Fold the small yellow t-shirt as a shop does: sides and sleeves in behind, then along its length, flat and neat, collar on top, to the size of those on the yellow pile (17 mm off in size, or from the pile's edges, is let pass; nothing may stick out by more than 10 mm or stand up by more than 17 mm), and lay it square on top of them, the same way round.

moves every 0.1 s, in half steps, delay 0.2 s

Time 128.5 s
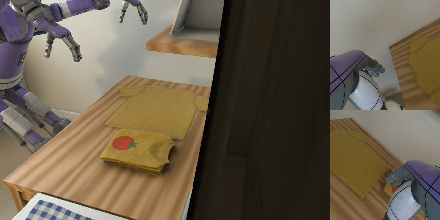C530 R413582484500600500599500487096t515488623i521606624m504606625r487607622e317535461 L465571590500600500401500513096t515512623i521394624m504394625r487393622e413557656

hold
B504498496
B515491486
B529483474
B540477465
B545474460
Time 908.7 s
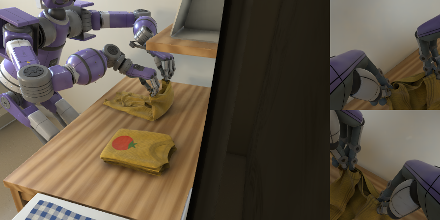C530 R488621500537593507591466477000t515538625i522550626m505549626r487547621e398592446 L500615523517593467425534557000t517450623i523444627m505462619r487453622e467576629

B461503500
B475502500
B490501500
hold
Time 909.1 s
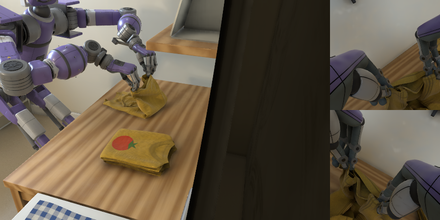C530 R472620508537593506591465477000t515538625i522550626m505549626r487547621e382592454 L484615532518593467426535557000t517450623i523444627m505462619r487453622e452576637

hold
hold
hold
hold
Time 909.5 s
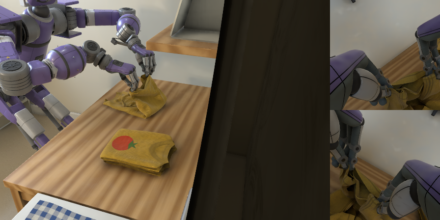C530 R473621508537593507591466476000t515538625i522550626m505549626r487547621e382592454 L485616531517593467425534557000t517450623i523444627m505462619r487453622e452576637

hold
hold
hold
hold
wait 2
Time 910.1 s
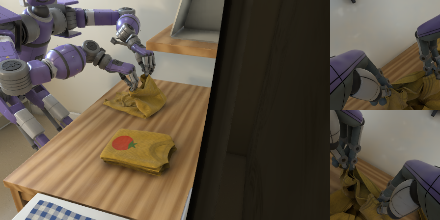C530 R473621508537593507591466476000t515538625i522550626m505549626r487547621e382592454 L484615531517593467425534557000t517450623i523444627m505462619r487453622e452576637

hold
hold
hold
hold
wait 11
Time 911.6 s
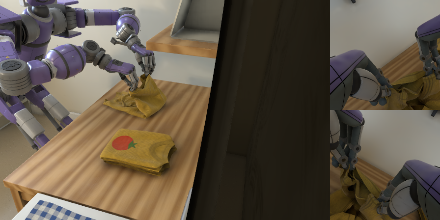C530 R473621508537593507591466476000t515538625i522550626m505549626r487547621e382592454 L484615531517593467425534557000t517450623i523444627m505462619r487453622e452576637

hold
hold
hold
hold
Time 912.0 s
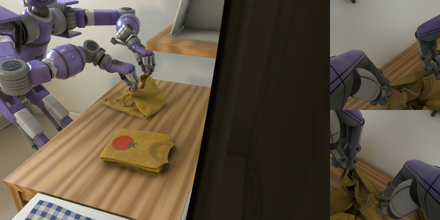C530 R473621508537593507591466476000t515538625i522550626m505549626r487547621e382592454 L484615531517593467425534557000t517450623i523444627m505462619r487453622e452576637

hold
R498502501499500498500 L496502501499500498500
R494504502499500496500 L493504504497500497500
R490506503498500494500 L490508507496500495500
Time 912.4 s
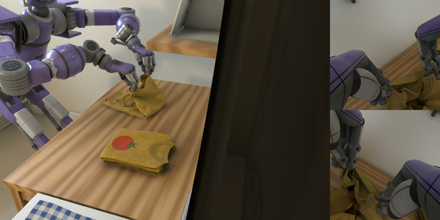C530 R473621508537593506591465477000t515538625i522550626m505549626r487547621e382592454 L484616531518593467426535557000t517450623i523444627m505462619r487453622e452576637

R487508506498500492500 L486512509494500494500
R483510507496500489500 L480514511493500492500
R482514508498500486500 L477516514493500490500
R479514507498500486500 L475518514490500489500
